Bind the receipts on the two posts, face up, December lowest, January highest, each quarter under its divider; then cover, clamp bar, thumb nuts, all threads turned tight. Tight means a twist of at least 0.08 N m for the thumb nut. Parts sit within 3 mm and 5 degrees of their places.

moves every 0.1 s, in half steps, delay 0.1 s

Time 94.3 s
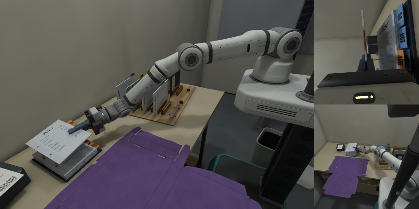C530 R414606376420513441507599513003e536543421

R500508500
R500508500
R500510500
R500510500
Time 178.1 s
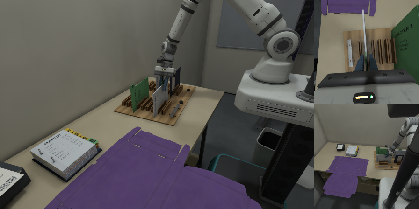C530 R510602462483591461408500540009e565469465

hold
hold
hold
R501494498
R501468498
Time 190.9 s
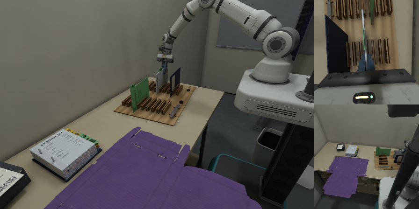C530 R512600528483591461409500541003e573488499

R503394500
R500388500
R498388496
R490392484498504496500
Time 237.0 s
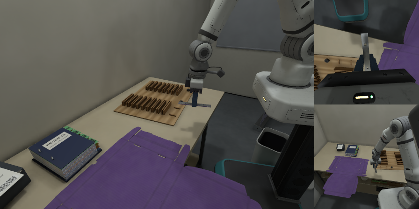C530 R544593407500600500477500403017e591454415

R512498474503498503500
R523498446506494508500
R536498422509490511500
R542498412509490511500
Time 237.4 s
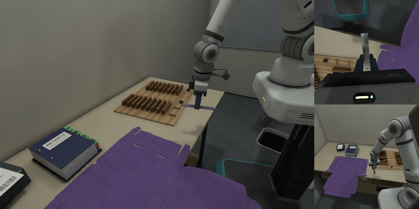C530 R547593400496600503480502402017e593453411

R545500406508488512500
R544500403508488512500
R547500403509490514500
R543498405509490514500
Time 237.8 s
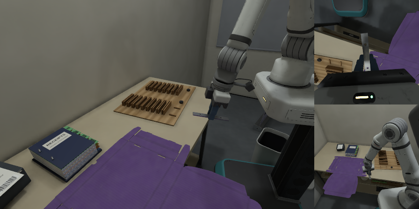C530 R556593381487599509488508401017e600452398

R542498409509490511500
R538498417508490509500
R532500433506492508500
R525500450505494507500
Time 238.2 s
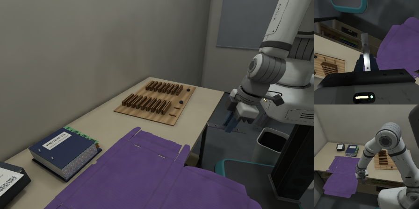C530 R565593362477596514495514401017e608453385

R512500474
hold
hold
hold
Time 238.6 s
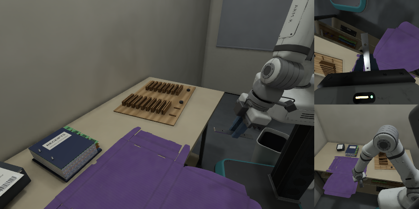C530 R567593358475596516496515401017e610454380

R497498503
B502500506
B504500510
B505500513
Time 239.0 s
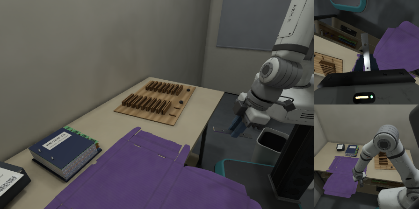C530 R567592358475596515496515401017e610454381

B504500512
hold
hold
hold
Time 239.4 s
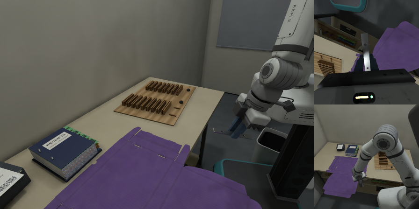C530 R566593357475596515498515401017e609454380

hold
B500500500
hold
hold
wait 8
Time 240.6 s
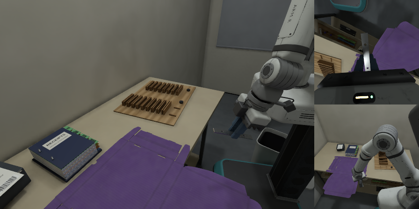C530 R566593357475596515498515401017e609454380

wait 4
B502500500
B509500500
B520500500
B530500500
B536500500
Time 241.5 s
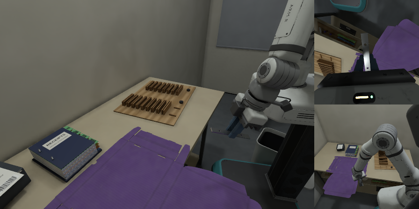C530 R563592358474596515498515401017e605454381

B535500500
B529500500
B518500500
B508500501
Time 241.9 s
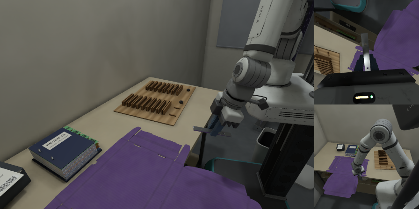C530 R549593361475596515498515401017e592454384

B502500505
B500500510
B500500515
B500500518
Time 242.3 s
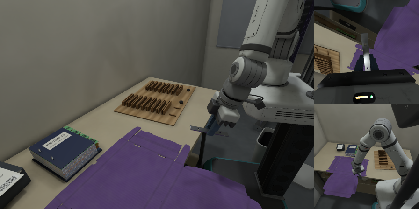C530 R548593361475596515498515401017e591454384

B500500517
hold
hold
hold
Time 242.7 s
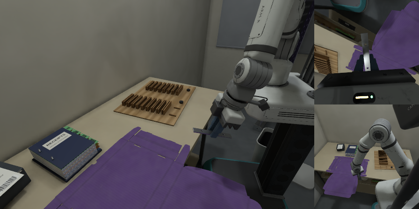C530 R549593358474596514501515401017e592454383

hold
hold
hold
hold
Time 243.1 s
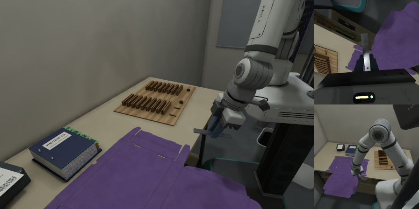C530 R550593358474596514501515401017e592454383

B500500500
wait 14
R503500500498498490500
R506500500494496479500
R507500498491494471500
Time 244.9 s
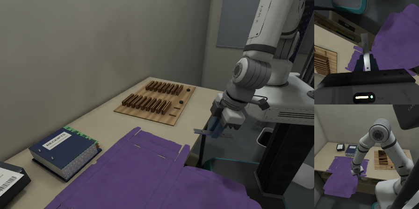C530 R550593358478597513503514401017e591454383

R507502498489494467500
R508500497488494465500
R508500497489494467500
R507498498491494474500
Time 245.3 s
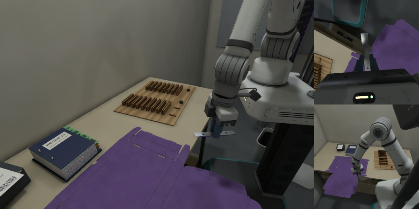C530 R552593357501600505509505401017e586454387

R506500500493496481500
R503498500496498489500
R501500498498500493500
R501500498
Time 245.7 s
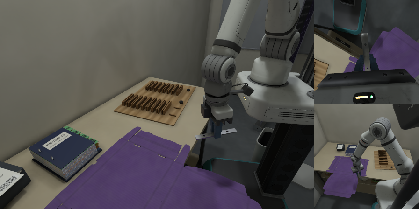C530 R552593357513599502511500401017e582456388

hold
hold
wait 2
R499498502500488503500
R499498502499478504500
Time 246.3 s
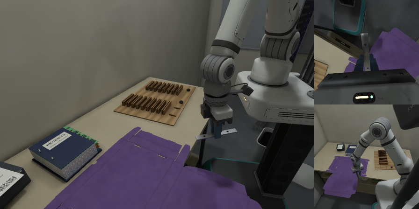C530 R553593357514599501511500401017e582456388

R500500500499470507500
R498500499498466509500
R498498499498464509500
R499498502498466506500
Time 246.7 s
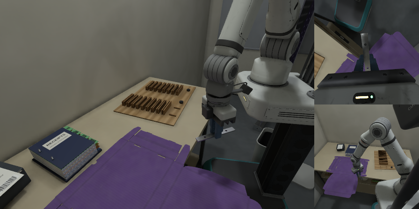C530 R552593357509600503531500405017e583455388

R499500502499474504500
R497500500499482504500
R498498499500488503500
R500498500499494502500
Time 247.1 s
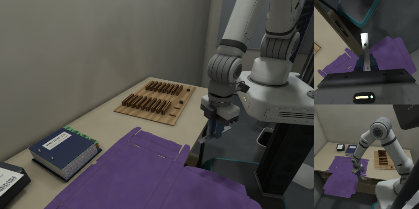C530 R552593357505600503549500413017e585455388

hold
hold
hold
hold
B499500495
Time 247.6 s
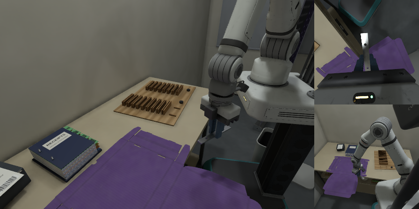C530 R552593357504600502551500414017e585454388

B499500485
B498500471
R499500502 B496500456
B494500441
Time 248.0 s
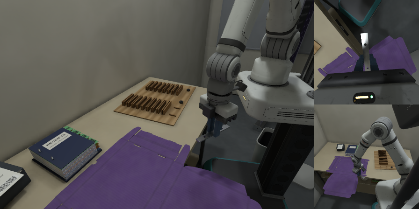C530 R550593359504600502548500412017e584454389

R502500501 B493500428
R500500503 B493499416
B492500406
B491500395
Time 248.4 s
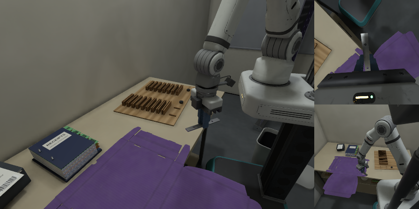C530 R544593373505600502536500407017e582454396

R500498500 B492498390
B492498382
B489500375
R501500496 B490498373
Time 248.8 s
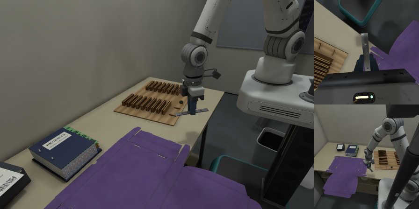C530 R537593394505600500515500401017e580454408

B493495381
B492496381
B489498384
B492493397
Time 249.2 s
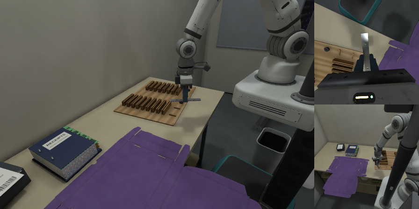C530 R535593419505600499491499400017e580454423

B495490406
B494492410
R499500492 B496491418
B499489436
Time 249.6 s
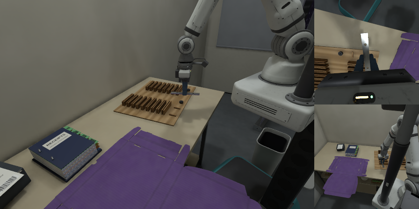C530 R538593434505600499475500403017e583454432

B500489451
R500500497 B501490465
B499488477
B493488480
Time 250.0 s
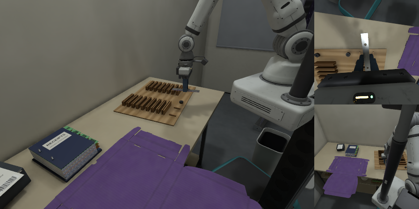C530 R540593443505600498467500406017e585454438

B487489476
B482489468
B476490459
B470491448
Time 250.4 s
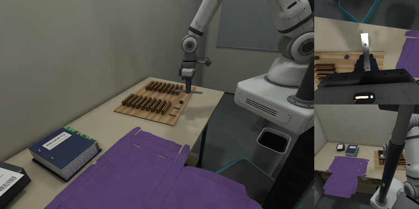C530 R543593437505600498467500406017e587454433

B464492439
B459493432
B454495425
R500498500 B449496420
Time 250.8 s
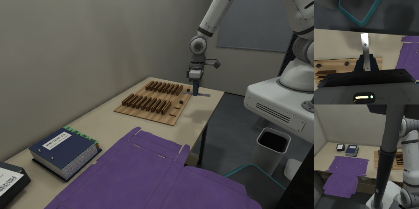C530 R552593430504600498461500408017e595454424

B446498415
R502500501 B443499413
R502500501 B441501411
B439503410
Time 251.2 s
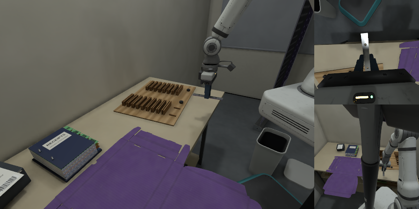C530 R564593422504600497451500413017e606454411

B439504412
B438505413
B438507415
R498500499 B439507419
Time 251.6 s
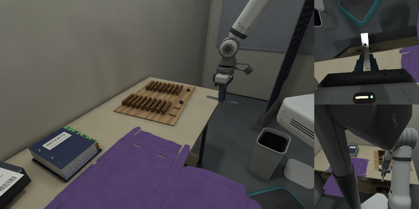C530 R578593413504600497439500421017e618454396

B442507424
B444508429
B447509435
R497500497 B452508443
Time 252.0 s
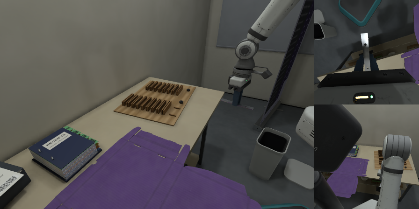C530 R590593403503600496428500430017e627454380

B458508452
B463509462
R496500499 B468509472
B474508482
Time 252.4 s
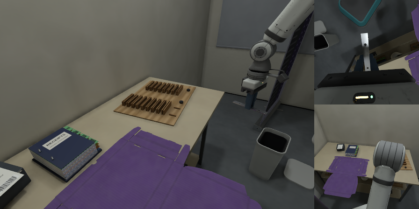C530 R600593396503600496420500440017e634454368

R502500501 B479508491
R498500499 B485508499
B493508505
B499508507
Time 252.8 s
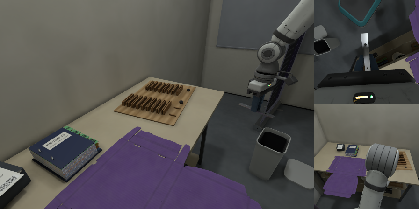C530 R603593391503600496417500444017e637454361

B501508512
B502508520
B503508530
R498500499 B504509540
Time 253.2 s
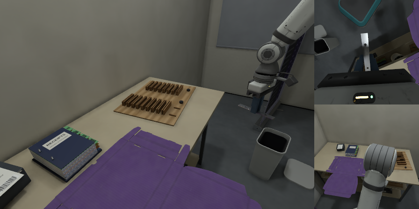C530 R601593389503600496419500442017e636454359

B504509550
B505509559
R500498497 B505510566
B505510574
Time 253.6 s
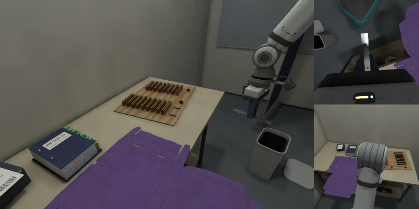C530 R593593380503600496426500433017e631454355

R498500499500498500500 B505510584
R500498497 B505511589
B506512596
B506511602
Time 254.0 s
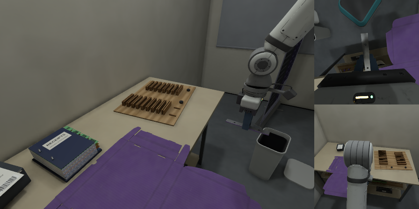C530 R580593363504600497440500420017e623454345

R503498497 B506512603
B507514603
B507515602
B503511601
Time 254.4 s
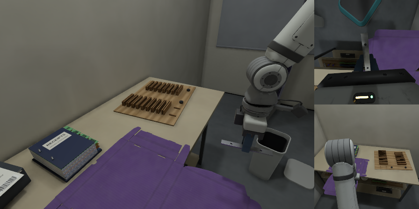C530 R568593338504600498462500408017e614454331

B502512607
B507518595
B505516586
B500510576
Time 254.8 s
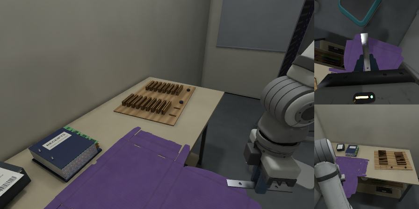C530 R561594307505600500488501401017e608454313

B500513583
B501518575
B498515568
B498513567
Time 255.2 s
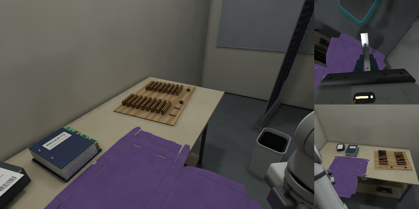C530 R563594285506600501509500400017e608454300

B501517560
R487506497 B500517548
B497514538
R510492506 B497515537
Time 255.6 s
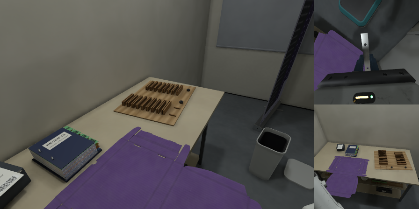C530 R568594269506600501524500403017e609454290

B498517527
B498516521
hold
R505496504500502500500
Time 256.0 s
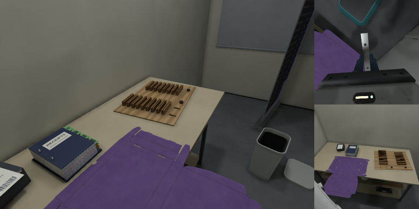C530 R571593263505600501529500404017e611455286

hold
hold
hold
R501498498
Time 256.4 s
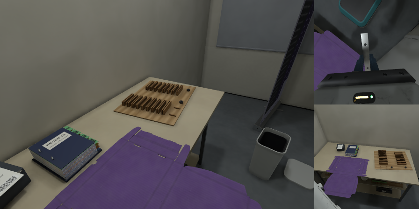C530 R572593263505600501528500404017e611454285

hold
hold
hold
B500500500
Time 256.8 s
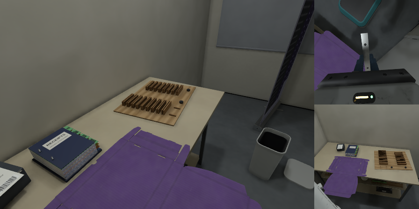C530 R572593263505600501528500404017e611454285

B504500506
B514500519
B525501537
R497502500 B535500552
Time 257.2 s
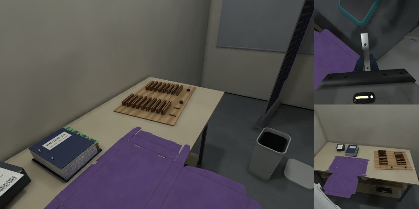C530 R571593260505600502531500405017e610454284

R501500498 B543501568
B547502579
B545502586
B541503584
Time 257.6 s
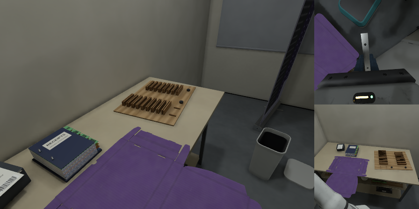C530 R563593251505600502545500411017e599454280

B535505570
B525506549
B511506526
R506496502 B505509501
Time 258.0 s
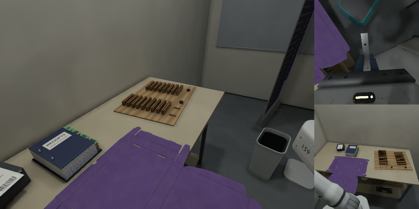C530 R563593239505600503560500420017e592455274

R499498502 B508509488
B516509480
R496500502 B524509470
R499498502 B532508457
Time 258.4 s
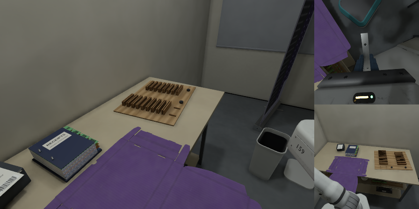C530 R558593239504600503560500420017e589455274

B540506443
B545505432
R497502503 B550504424
B553501418
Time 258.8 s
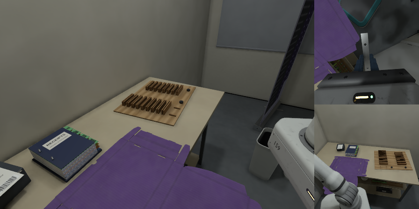C530 R538593246505600503556500417017e572454278

R499500502 B555499413
B554498413
B552497415
B550495422
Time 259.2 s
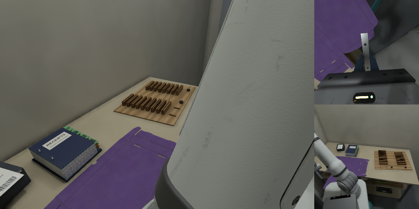C530 R508593262505600502544500410017e547455289

B546494430
B540493438
B534492450
R503498500 B527490467
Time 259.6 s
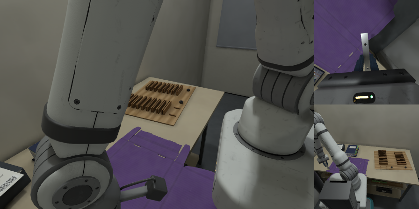C530 R482593282505600502530500405017e524455303

B519489482
B511488497
R504500495
hold
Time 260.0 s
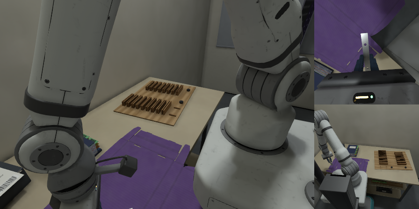C530 R473593291505600501525500403017e514454311

hold
hold
R500498500
hold
